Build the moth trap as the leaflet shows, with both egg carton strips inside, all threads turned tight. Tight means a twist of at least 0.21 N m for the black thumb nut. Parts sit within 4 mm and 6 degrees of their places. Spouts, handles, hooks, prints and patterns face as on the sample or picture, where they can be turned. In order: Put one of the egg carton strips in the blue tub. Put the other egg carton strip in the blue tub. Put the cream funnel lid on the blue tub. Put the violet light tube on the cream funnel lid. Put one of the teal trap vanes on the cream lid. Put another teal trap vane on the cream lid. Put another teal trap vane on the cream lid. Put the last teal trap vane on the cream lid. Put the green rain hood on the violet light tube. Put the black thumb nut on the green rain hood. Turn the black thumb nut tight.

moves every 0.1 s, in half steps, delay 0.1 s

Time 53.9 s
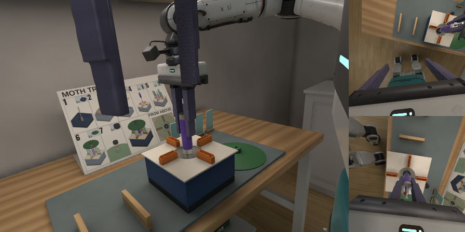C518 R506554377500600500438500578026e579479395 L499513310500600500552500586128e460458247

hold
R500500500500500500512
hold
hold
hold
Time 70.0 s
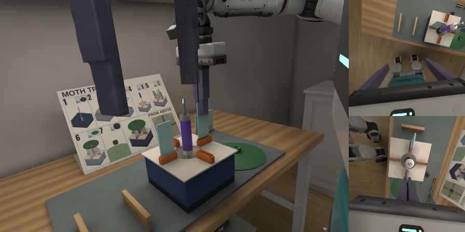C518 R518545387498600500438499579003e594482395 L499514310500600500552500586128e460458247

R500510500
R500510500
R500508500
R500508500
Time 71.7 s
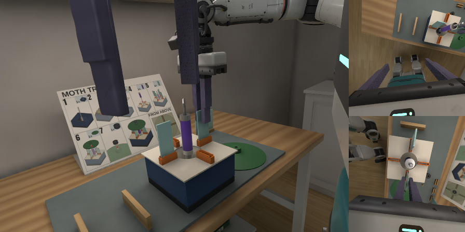C518 R518550387498600500439499579014e594484395 L499513310500600500552500586128e460458247

hold
R500484500
R500466500
R500444504
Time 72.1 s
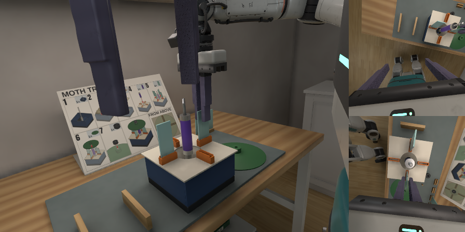C518 R518549387498600500439499579014e594484395 L499514310500600500552500586128e460458247

R502434519501500498510
R509452554
R515482590500498500500e510502498
R518506607
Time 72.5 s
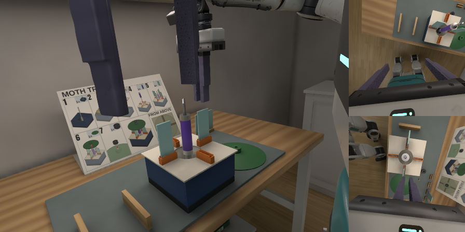C518 R519537395499600500439499579014e594481395 L499513310500600500552500586128e460458247

R519514610
R519522608503500499500
R519526608504500500500
R520530606
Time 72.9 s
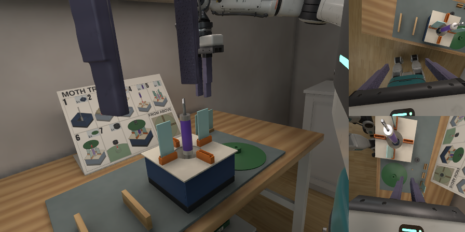C518 R524540418499600499438500579024e595484395 L499513310500600500552500586128e460458247

R520534606504498500500e479504505
R521538605e473500504
R521540605e464502504
R522546603
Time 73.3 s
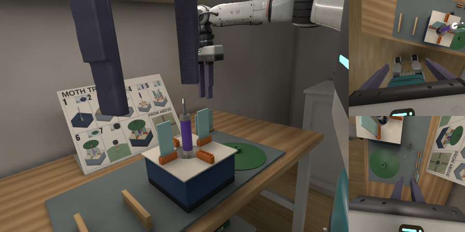C518 R528546438498600500438499578024e591485396 L499514310500600500552500586128e460458247

R521548596
R517548578504500500500
R512542555
R507530530
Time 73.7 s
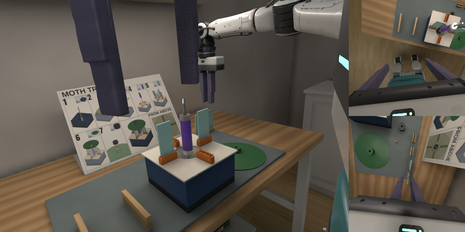C518 R533557459498600501438498578024e579488398 L499513310500600500552500586128e460458247

R501516512
hold
hold
hold
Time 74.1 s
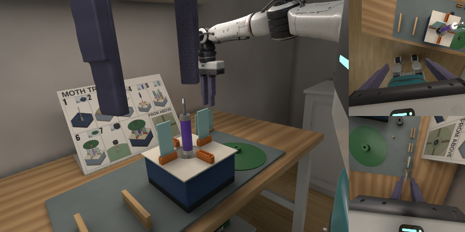C518 R533560462498600502438497578024e576491398 L499513310500600500552500586128e460458247

R500516500502500501500
R500532500503500504500
R503548499
R500554500
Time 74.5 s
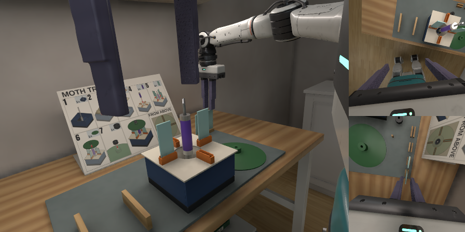C518 R533565462497600504438495578024e578492398 L499514310500600500552500586128e460458247

R500546500
R500530500
R500514500
hold
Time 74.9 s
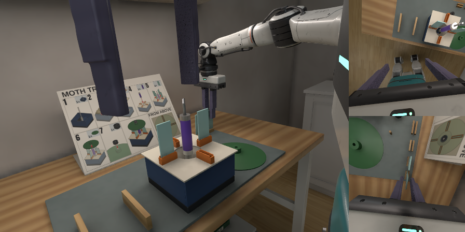C518 R534573462497600503438495578024e579495398 L499514310500600500552500586128e460458247

hold
R500500500502498501476
R500500500
R500500500500500500500
hold
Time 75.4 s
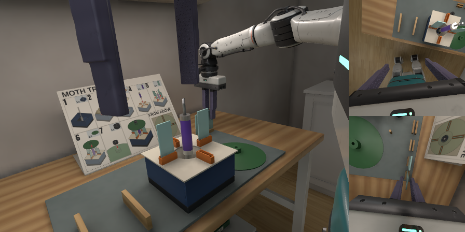C518 R534574462496600504437494577024e580496398 L499513310500600500552500586128e460458247

hold
hold
hold
hold
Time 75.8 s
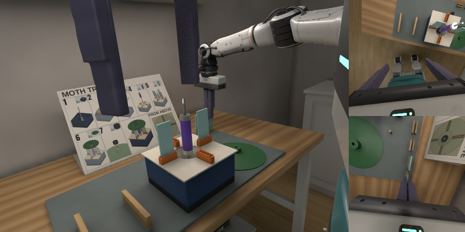C518 R533574462497600504437495578003e579496398 L499513310500600500552500586128e460458247

R500486500
R500468500
R501448498
R504436493500504500500
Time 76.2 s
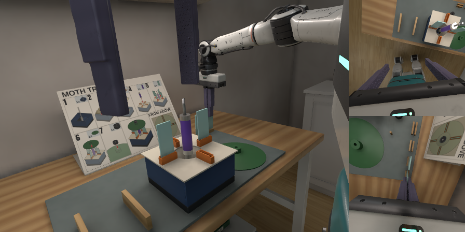C518 R533572462497600504437495578003e579495398 L499514310500600500552500586128e460458247

R507436472500516500500
R511442452499526497500e554470491
R506456440498534499500
R495470439498538499500
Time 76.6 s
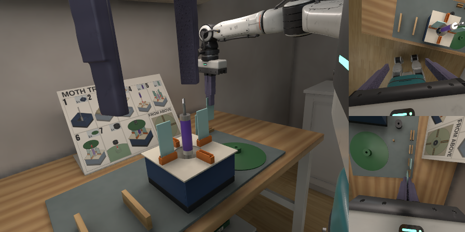C518 R535557456497600505446494584003e587489397 L499513310500600500552500586128e460458247

R488478440496538498500
R481480439496538500500
R477482439497538501500
R477484439498538499500
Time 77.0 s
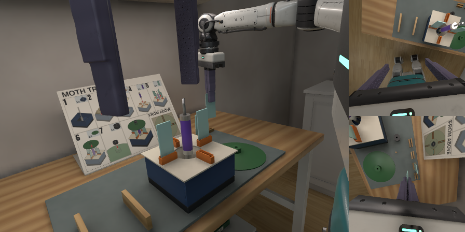C518 R532551443499600504471496596003e594487396 L499514310500600500552500586128e460458247

R472484441498538499500
R469484442497538501500
R468486444497538501500e489486499
R468486444497540501500e487482498
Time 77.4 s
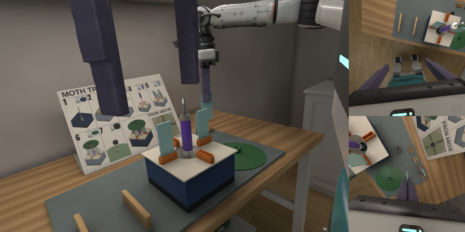C518 R526548430500600504500496600003e594486396 L499514310500600500552500586128e460458247

R465486444497540501500e483482498
R463486444497538501500e479482498
R463488445497538501500
R462488447500538500500
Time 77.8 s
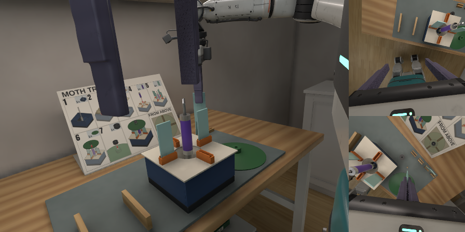C518 R519545417501600502529498596003e591482395 L499514310500600500552500586128e460458247

R462488447500538500500
R462488447499538502500
R459488448496538503500
R457488447497538501500
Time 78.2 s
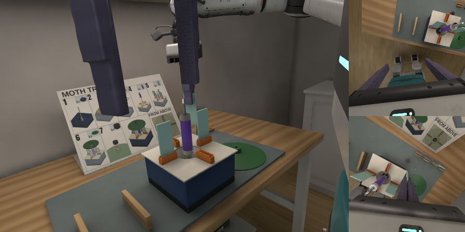C518 R512542407501600502552498586003e584478395 L499513310500600500552500586128e460458247

R454488445499538502500e458472490
R450488444499534502500e457470487
R459502453499522502500
R471518468500510500500
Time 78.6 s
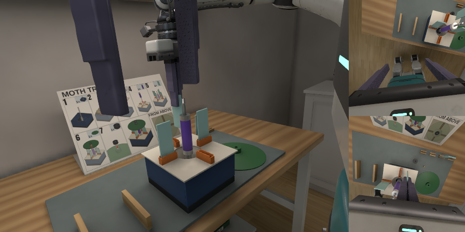C518 R502540395500600501573499568003e575473393 L499513310500600500552500586128e460458247

R486520484500504500500
R496510496
R500504500499500502500
hold
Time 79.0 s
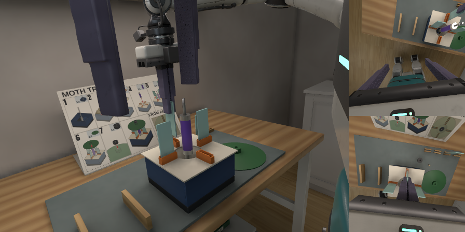C518 R496542389500600501579499562003e571472392 L499514310500600500552500586128e460458247

hold
hold
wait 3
R500502500
R500506500
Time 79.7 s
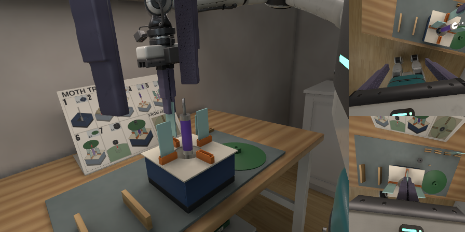C518 R496543389500600500579500562003e572473392 L499514310500600500552500586128e460458247

R500510500
R500510500
R500510500
R500508500499500502500
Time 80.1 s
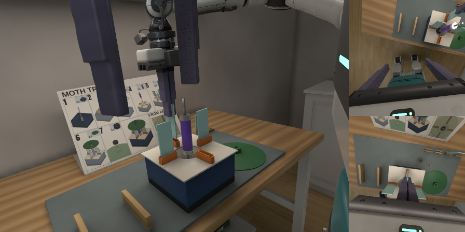C518 R496545389500600500579500562003e572473393 L499513310500600500552500586128e460458247

R500508500
R500510500
R500510500
R500510500
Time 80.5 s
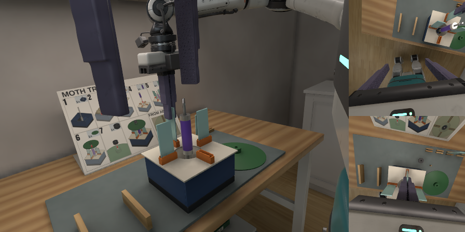C518 R496547389499600500579501562003e572474393 L499513310500600500552500586128e460458247

R500510500
R500510500
R500510500
R500508500
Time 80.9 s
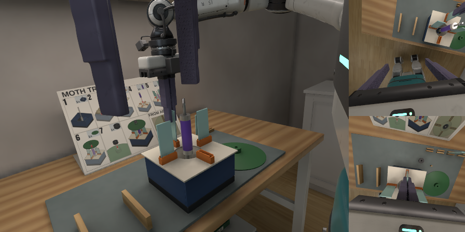C518 R496549389499600500578501562003e572475393 L499513310500600500552500586128e460458247

R500506500
hold
hold
hold
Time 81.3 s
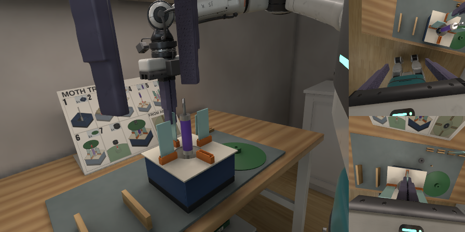C518 R496550389499600500578501562003e572476394 L499513310500600500552500586128e460458247

R500500500500500500511
hold
hold
hold
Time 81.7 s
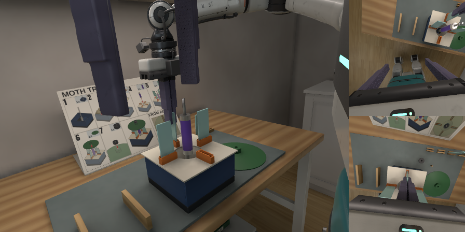C518 R496550389499600500578501562003e572476394 L499513310500600500552500586128e460458247

hold
hold
hold
hold
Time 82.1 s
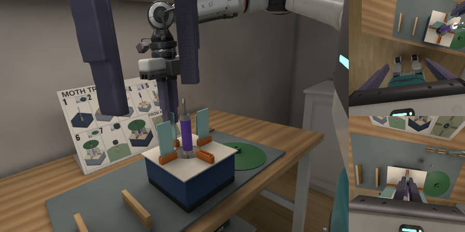C518 R496550389499600500578501562014e572476394 L499513310500600500552500586128e460458247

R500498500
R500486500
R500468500
R500446500
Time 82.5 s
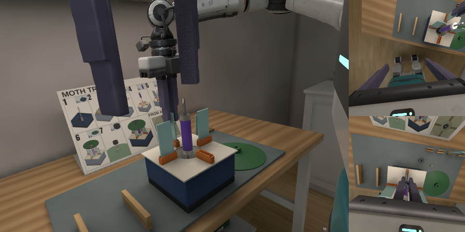C518 R497549389499600500579501562014e572475394 L499514310500600500552500586128e460458247

R503432508501500498536
R515438537
R528458568500500500500e527494500
R537484590502500501500
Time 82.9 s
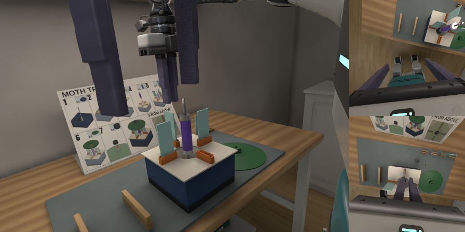C518 R498535395499600500578500562014e573472392 L499513310500600500552500586128e460458247

R538506598
R538520598502498501500
R538526598
R539530596504500502500
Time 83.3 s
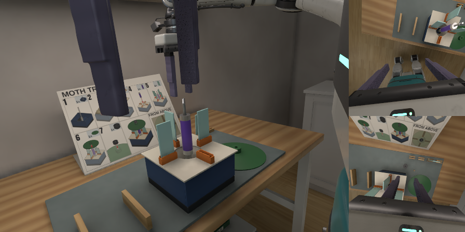C518 R507536416498600501578501563050e579475394 L499514310500600500552500586128e460458247

R537534595
R536538594e498514504
R535542591503500499500
R532548588504500500500
